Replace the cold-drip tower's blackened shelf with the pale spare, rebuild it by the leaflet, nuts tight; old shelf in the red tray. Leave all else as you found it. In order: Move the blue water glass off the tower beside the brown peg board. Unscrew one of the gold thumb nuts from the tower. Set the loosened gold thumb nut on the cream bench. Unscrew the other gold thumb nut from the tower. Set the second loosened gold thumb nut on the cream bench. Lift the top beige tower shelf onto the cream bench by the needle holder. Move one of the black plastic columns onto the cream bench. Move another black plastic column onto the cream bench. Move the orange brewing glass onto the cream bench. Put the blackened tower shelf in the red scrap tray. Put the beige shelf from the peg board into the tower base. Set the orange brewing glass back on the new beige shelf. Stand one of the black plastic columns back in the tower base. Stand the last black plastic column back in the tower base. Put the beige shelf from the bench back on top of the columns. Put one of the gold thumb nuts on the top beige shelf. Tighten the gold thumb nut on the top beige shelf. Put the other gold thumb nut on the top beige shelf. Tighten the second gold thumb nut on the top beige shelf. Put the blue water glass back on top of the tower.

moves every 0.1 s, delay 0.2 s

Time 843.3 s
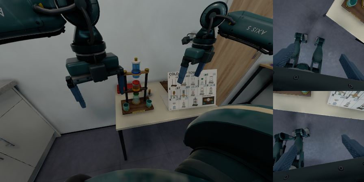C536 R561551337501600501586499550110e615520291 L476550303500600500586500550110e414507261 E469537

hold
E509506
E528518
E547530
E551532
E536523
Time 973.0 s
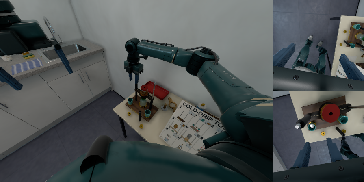C544 R500591369500600500575500434040e561540327 L437541301500600500580500561110e384506250 E482545

R508481524
R505490514
hold
hold
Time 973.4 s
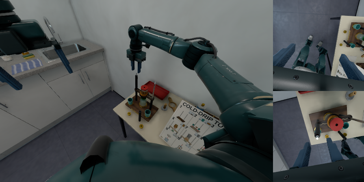C544 R503582379499600500575500434040e556536328 L437541301500600500580500561110e384506250 E482545

hold
R500513500
R500526500
R500533500
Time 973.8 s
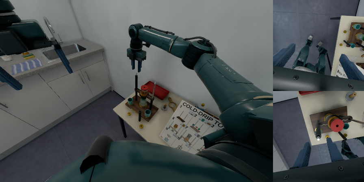C544 R503584379500600500575500434040e556537328 L437541301500600500580500561110e384506251 E482545

R500531501
R501527500
R500524500
R500521500
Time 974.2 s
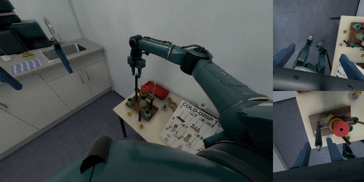C544 R503597379500600500575500434040e557543327 L437541301500600500580500561110e384506250 E482545

R500518500
R500511500
hold
hold
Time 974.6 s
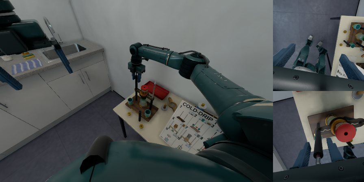C544 R503605379500600500575500434040e556547327 L437541301500600500580500561110e384506250 E482545

hold
R500500500500500500460
hold
hold
hold
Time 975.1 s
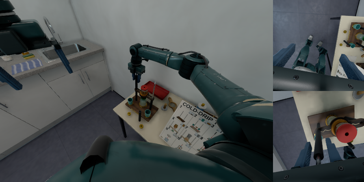C544 R503605380500600500575500434027e556547327 L437541301500600500580500561110e384506250 E482545

hold
hold
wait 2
R500484500e501488501
R500469500
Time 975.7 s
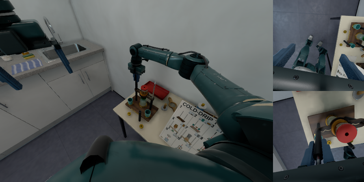C544 R503605380500600500575500434017e556547327 L437541301500600500580500561110e384506250 E482545

R500462500
R500462499
R500462500
R500462500
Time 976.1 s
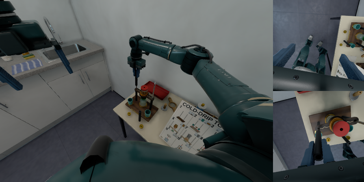C544 R503590379500600500575500434017e557540328 L437541301500600500580500561110e384506250 E482545

R500462500
R500463500
R500463500500500499500
R499466498
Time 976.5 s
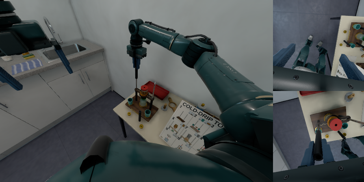C544 R503574379500600500575500434017e555532327 L437541301500600500580500561110e384506250 E482545

R490481489e496487498
R480501480
R475520474
R474534473
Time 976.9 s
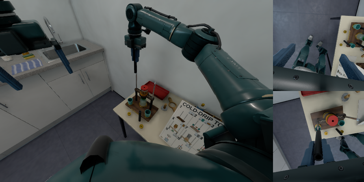C544 R499566375501600500575500434017e553527327 L437541301500600500580500561110e384506251 E482545

R477543476
R480548480
R484551485
R488552490500500501500e497522500
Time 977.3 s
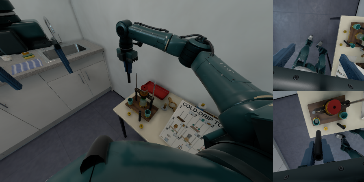C544 R489583365501600500575499434017e552537328 L437541301500600500580500561110e384506250 E482545

R489553492
R489554492
R489552492
R490554491
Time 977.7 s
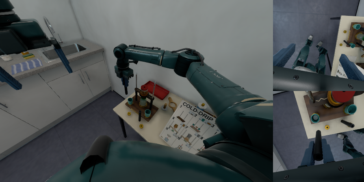C544 R484605361500600500575500434017e549547327 L437541301500600500580500561110e385506250 E482545

R490553491
R490552492500500501500e486524493
R492547495e487520492
R495542496
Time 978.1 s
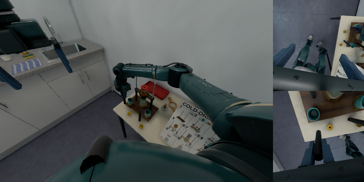C544 R479628358500600500575500434017e544559325 L437541301500600500580500561110e385506250 E482545

R498532498
R500523500
R500515500
R500510499
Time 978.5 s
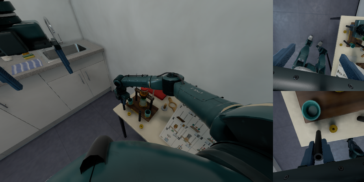C544 R478644357500600500575500434017e540566321 L437541301500600500580500561110e384506250 E482545

R500504500
hold
hold
R500501500500500500515
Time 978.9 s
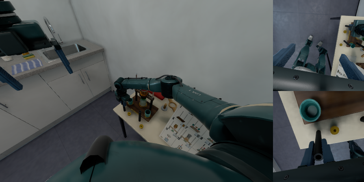C544 R478646357500600500575500434017e539568321 L437541301500600500580500561110e384506250 E482545

hold
R500500500
hold
hold
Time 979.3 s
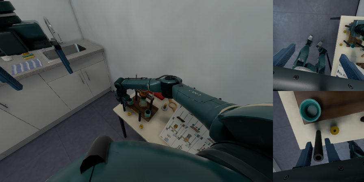C544 R478646357500600500575500434032e539568321 L437541301500600500580500561110e384506250 E482545

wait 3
R500488500500500500540
R500476501500500500540
R500469501500500500539
R502468500e511482507
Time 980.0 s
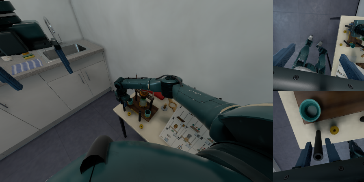C544 R478643357500600500575500434042e541565322 L437541301500600500580500561110e384506250 E482545

R513465501e520480509
R525464501e532481508
R535465502e540482506
R540468502e543481503
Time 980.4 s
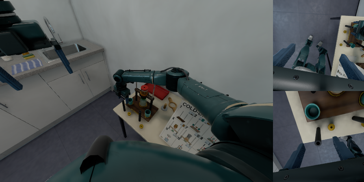C544 R482628357500600501575500434076e550557325 L437541301500600500580500561110e385506250 E482545

R543468503
R544469505
R544473511
R541477518
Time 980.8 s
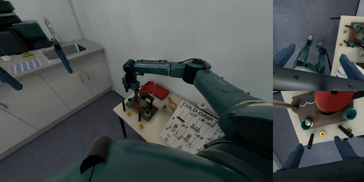C544 R499614358499600501575501434076e568550326 L437541301500600500580500561110e384506250 E482545

R534483522
R525490520
R513496513500500499500
R504499505
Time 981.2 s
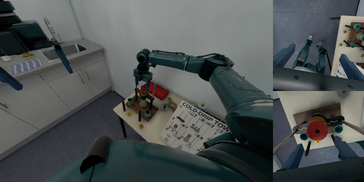C544 R515605365499600500575501434076e577547324 L437541301500600500580500561110e384506250 E482545

hold
hold
R500517500
R500533500e498512499
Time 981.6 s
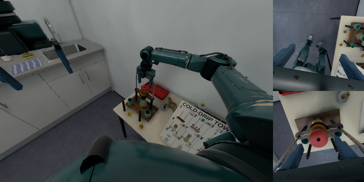C544 R517604367500600500575500434076e577546324 L437541301500600500580500561110e384506250 E482545

R500537499e497514499
R500530500e496511500
R500527500
R500524500
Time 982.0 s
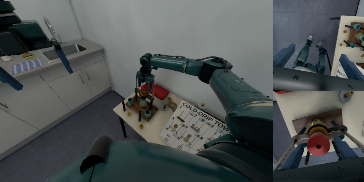C544 R517617367500600500575500434076e576552323 L437541301500600500580500561110e384506250 E482545

R500515500
hold
hold
hold
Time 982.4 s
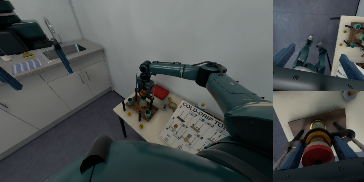C544 R517625367500600500575500434076e575555323 L437541301500600500580500561110e384506250 E482545

R500499500500500500495
hold
R500500500500500500495
hold
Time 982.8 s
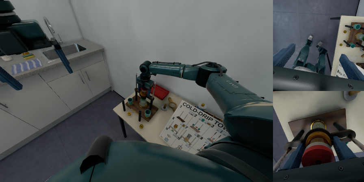C544 R517624367500600500575500434071e575554323 L437541301500600500580500561110e384506250 E482545

R500500500500500500495
hold
R500500500500500500495
hold
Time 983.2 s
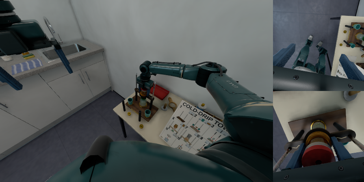C544 R517624367500600500575500434062e575554323 L437541301500600500580500561110e384506250 E482545

R500500500500500500495
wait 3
R500494500
R500487500
R500480500
R499477499
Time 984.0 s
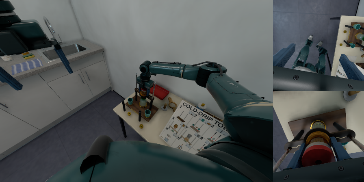C544 R517623367500600500575500434058e576553323 L437541301500600500580500561110e384506250 E482545

R493480492500498500500
R486485483500495500500
R483492474500494500500
R485496468499494500500e501498500
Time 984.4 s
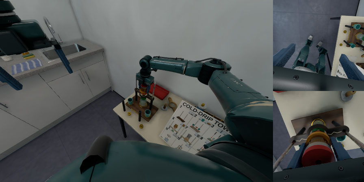C544 R515615365500600500577500436058e576550323 L437541301500600500580500561110e384506250 E482545

R494499466499493500500e508496498
R503500467500492500500
R508500466500491500500
R510500464499491500500
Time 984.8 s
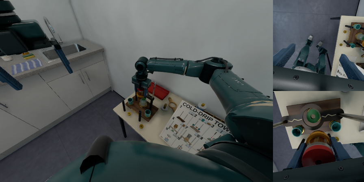C544 R511613351500600500583500444058e580550322 L437541301500600500580500561110e385506250 E482545

R510499463499492500500
R510500463500493500500
R510500463500492500500
R511501463499491500500
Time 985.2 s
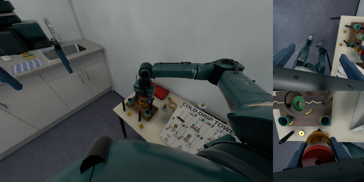C544 R514613336500600500589500455058e587550319 L437541301500600500580500561110e384506250 E482545

R512505465499490500500e513499493
R513511467500489500500
R513519474500489500500
R513527482500489500500
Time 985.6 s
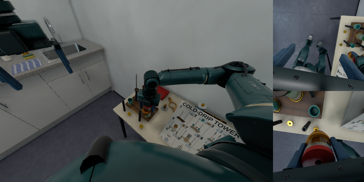C544 R519615320500600500595500468058e593550316 L437541301500600500580500561110e384506250 E482545

R512533493499490500500
R510535502500492500500
R509537507500492500500
R508535509500492500500
